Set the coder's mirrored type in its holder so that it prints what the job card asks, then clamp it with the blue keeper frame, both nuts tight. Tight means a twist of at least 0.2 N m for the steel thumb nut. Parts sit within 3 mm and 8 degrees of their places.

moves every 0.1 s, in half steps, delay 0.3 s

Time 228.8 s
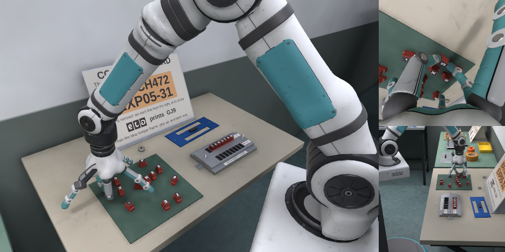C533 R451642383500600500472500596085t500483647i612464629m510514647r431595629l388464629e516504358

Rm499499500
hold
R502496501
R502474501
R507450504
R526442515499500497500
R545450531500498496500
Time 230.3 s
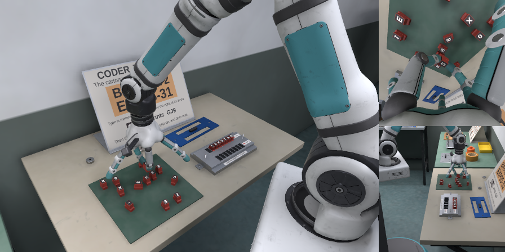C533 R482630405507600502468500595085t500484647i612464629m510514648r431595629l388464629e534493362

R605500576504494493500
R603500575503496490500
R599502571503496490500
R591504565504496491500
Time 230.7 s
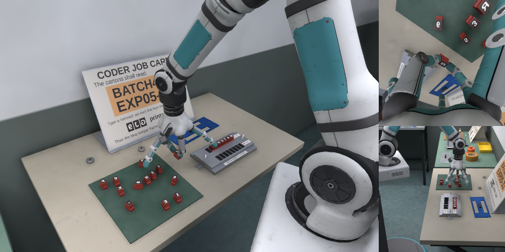C533 R504630422512599504465501594085t500484647i612464629m510514648r431595629l388464629e542492368

R569510550
R545514531502498496500
R522510515
hold
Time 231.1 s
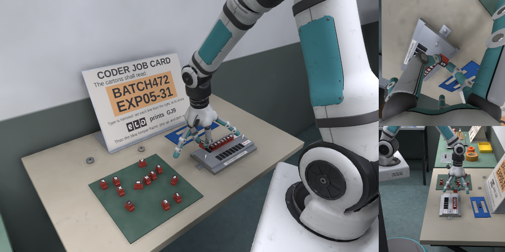C533 R523631435517598505462501593085t500484647i612464629m510514648r431595629l388464629e548493374

hold
hold
hold
hold
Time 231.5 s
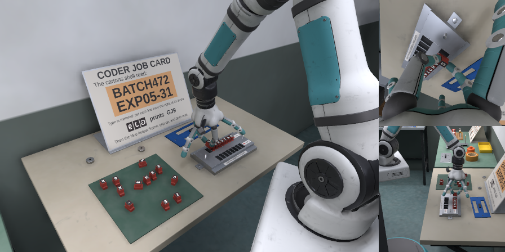C533 R526633437518598506462502592085t500484647i612464629m510514648r431595629l388464629e548494376

R501500498
hold
R501498498
hold
R501498498
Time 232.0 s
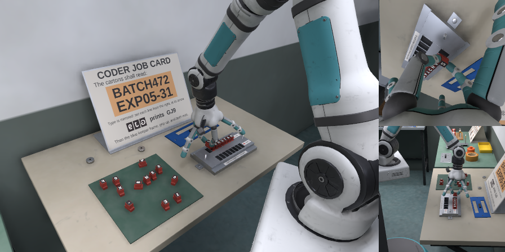C533 R526633437518598506462502592085t500484647i612464629m510514648r431595629l388464629e548494376

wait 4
R504504497501500498500
R504510497
R502514496
R501512498
R503510499
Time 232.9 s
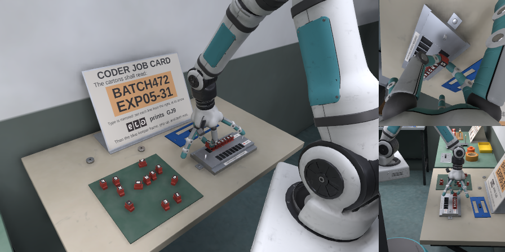C533 R526634437519598506462502592085t500484647i612464629m510514648r431595629l388464629e547495376

R503506499
hold
R501498498
R499498497
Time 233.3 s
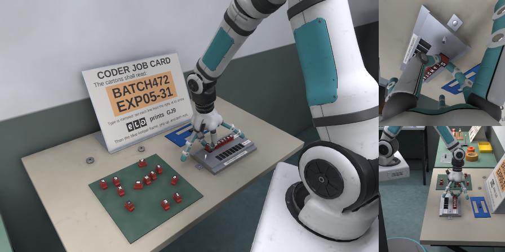C533 R526636436519598506462502592085t500484647i612464629m510514648r431595629l388464629e546496378

hold
R498500499
hold
R500500500
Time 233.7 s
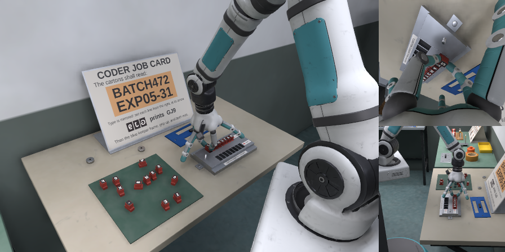C533 R526637436519598506462502592085t500484647i612464629m510514648r431595629l388464629e546496377

R502500501
R502502501
hold
hold
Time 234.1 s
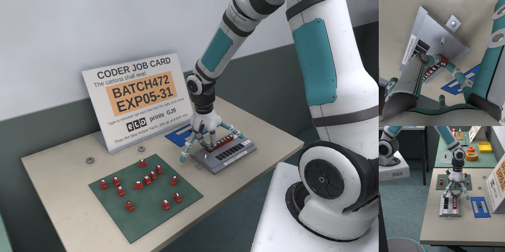C533 R525637436519598506462502592085t500484647i612464629m510514648r431595629l388464629e546496378

hold
R503502499498500504500
R504504500498498508500
R509504500497498516500
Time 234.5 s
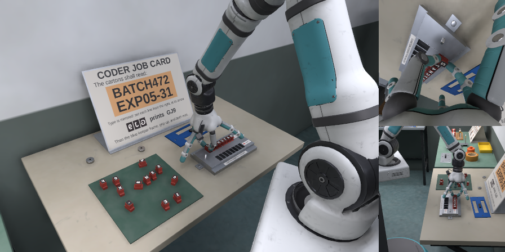C533 R525637437519598506462502592085t500484647i612464629m510514648r431595629l388464629e546496378

R509504500496498522500
R511506501497500523500
R509506500498500521500
R506502501500500513500
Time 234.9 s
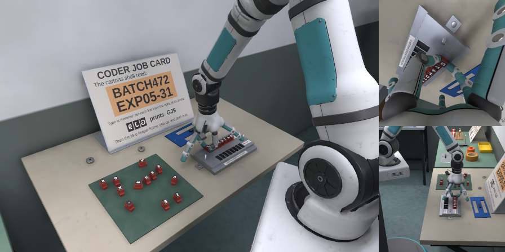C533 R526638437508600504461500592084t500483647i612464629m510514648r431595629l388464629e549495379

R503500499499500506500m499498500
Rm500498500
hold
Rt500501499m500497499
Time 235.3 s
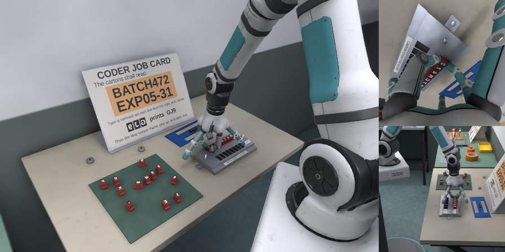C533 R527639437498600503461496592084t500483647i612464629m510514648r431595629l388464629e552495379

Rm500496499
Rt500498500m502500500
Rt500498499
Rm501501500
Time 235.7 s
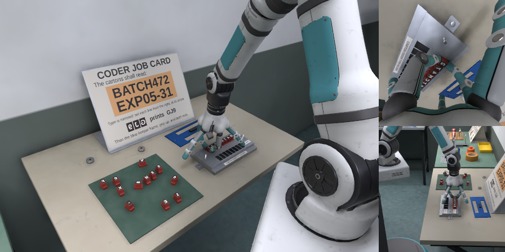C533 R527639437498600503461497592084t500483647i612464629m510513648r431595629l388464629e552495379

Rt500498499m501502500
Rt500497500m500503500
Rt500496501
R503498499m500504501
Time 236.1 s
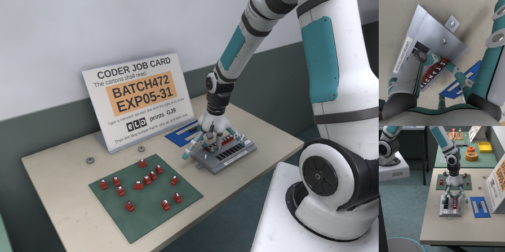C533 R527639437498600503461497592086t500481646i612464629m510513648r431595629l388464629e552495379

Rm500502501
Rm499500500
Rm499498500
Rm500498500
hold
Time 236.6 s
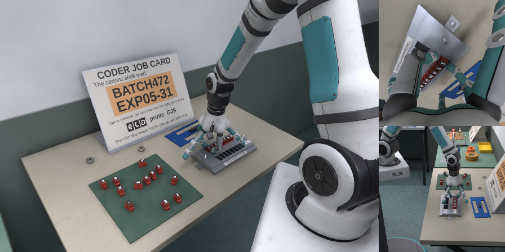C533 R527639437498600503461497592089t500477647i612464629m509515648r431595629l388464629e552495379

Rm502499500
R501496498m503500501
R498474495m503501501
R493454483m501502500
R475462452500502500500m500502500
R457484421498504499500m500502500
R444496401498504499500
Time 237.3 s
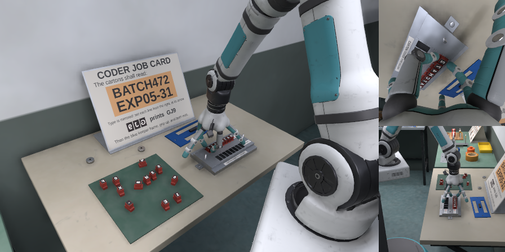C533 R526635435498600503461497592090t500477647i612464629m512515649r431595629l388464629e553492375

R440500392498504499500m501502500
R439500389498504499500
R440500390498504499500
R440500390497504501500
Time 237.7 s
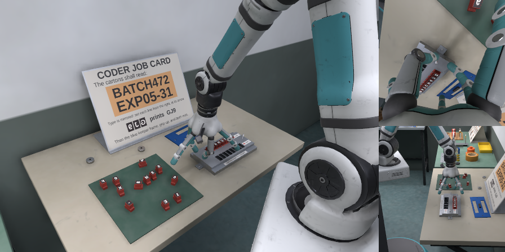C533 R513633413499600502464498593092t500477647i612464629m513517649r431595629l388464629e551488364

R440502390496506500500
R442504396
R448508407497504501500
R462516432
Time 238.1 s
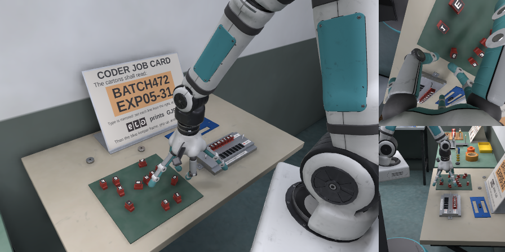C533 R500633389501600502467499594092t500477647i612464629m513518649r431595629l388464629e547487355

R478522458497502501500
R491516482
hold
hold
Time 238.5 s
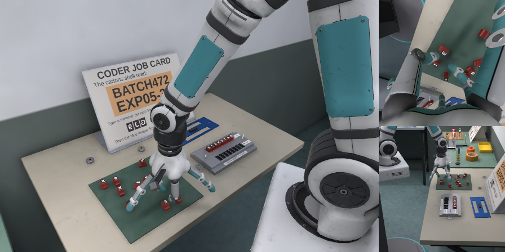C533 R493637376501600501469499595092t500477647i612464629m513518649r431595629l388464629e541488351

hold
hold
hold
hold
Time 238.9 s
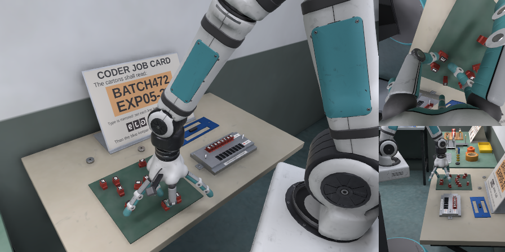C533 R493637376500600500469500595092t500477647i612464629m513518649r431595629l388464629e540488351

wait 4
R502506501
R502514501499502502500
R502520501
R504520502
R502514501
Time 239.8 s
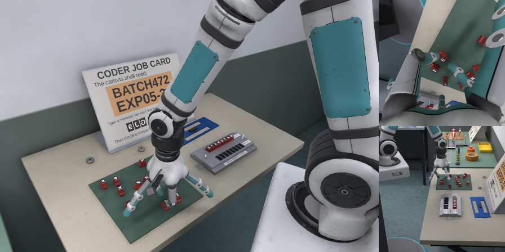C533 R493639376500600500469500595092t500477647i612464629m513518649r431595629l388464629e539489352

R502506501
hold
hold
Rt500503500m499499500
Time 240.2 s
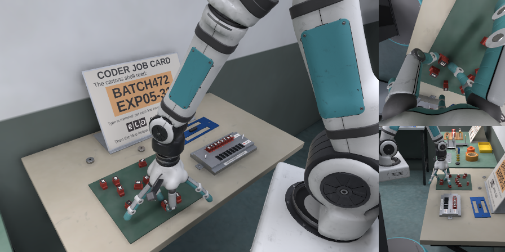C533 R493642376500600500470500595092t500477647i612464629m513518649r431595629l388464629e536490354

hold
hold
Rt500503500m499499500
Rm499498500
Rt500503500
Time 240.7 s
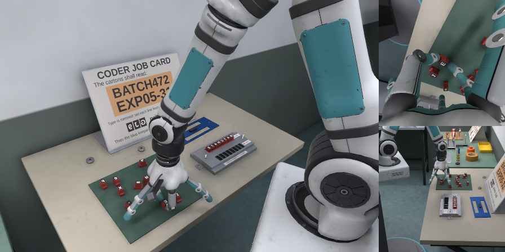C533 R493642376500600500470500595089t500481647i612464629m512517649r431595629l388464629e536490354

hold
Rm499498500
Rm499498500
Rm498498500
Rm498498499
Rm497497499
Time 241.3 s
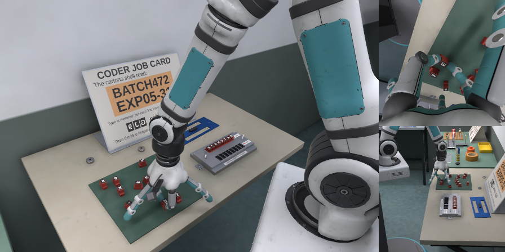C533 R493642376500600500470500595086t500483647i612464629m511515649r431595629l388464629e536490354

Rt500501499m498497498
Rm498496498
R502494501t500502499
R502474501t500503499m499496498
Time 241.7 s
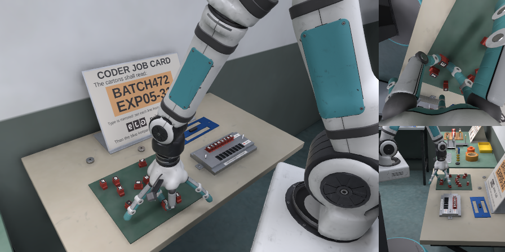C533 R493642376500600500470500595084t500483647i612464629m509514649r431595629l388464629e536490354

R505450503
R523444520501498498500
R541450543500498496500m499496498
R562468569501498494500
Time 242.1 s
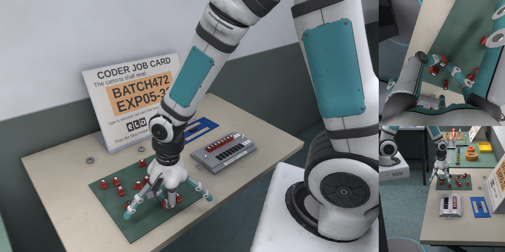C533 R493638377500600500470500595084t500483647i612464629m509513648r431595629l388464629e541488351

R576486586504498493500
R585498595504498493500
R588500597502498492500
R590500598503496490500
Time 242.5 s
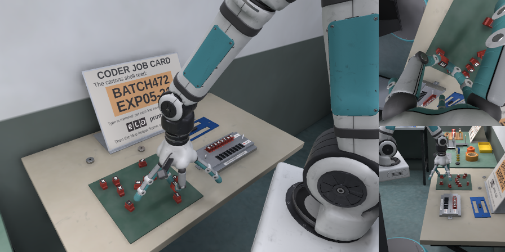C533 R503630387503600501468500595084t500484647i612464629m510513648r431595629l388464629e550485352

R590500598504496491500
R591502596504496491500
R590500598504498491500
R590500598504498491500
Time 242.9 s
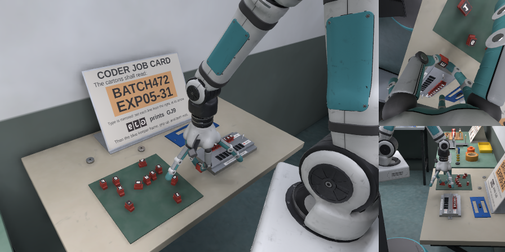C533 R521630408508600502466501594084t500484647i612464629m510513648r431595629l388464629e554486359

R588500597504496491500
R586504592503496490500
R578506585503498490500
R559512565504498493500
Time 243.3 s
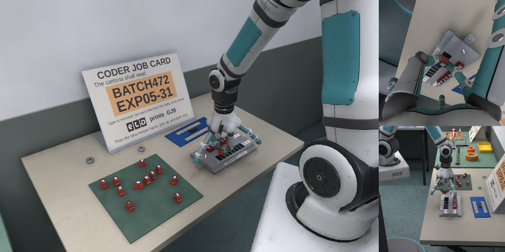C533 R541630429513599504464501593084t500484647i612464629m510513648r431595629l388464629e558489369

R538516541
R520512519
R506504505502500496500
hold
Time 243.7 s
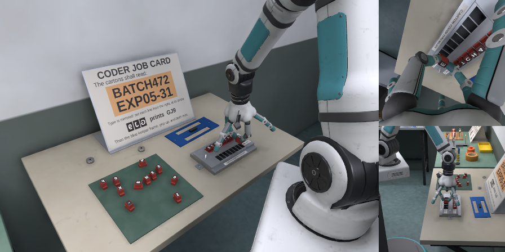C533 R556632445517598505463502593084t500484647i612464629m510513648r431595629l388464629e561493378

hold
hold
hold
hold
